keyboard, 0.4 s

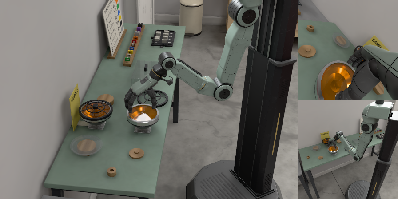R -47 1273 1863, -3 100 0, -97 -3 -25, 97, tips 19 -3 148, 27 114 150, 5 114 150, -16 114 146. Base. Camera 1404, 0 55 84, 100 1 0

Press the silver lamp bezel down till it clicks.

> d4 w1 z18 thumb 0 -11 -3 index 0 12 -3 middle 0 12 -2 ring 0 13 -3
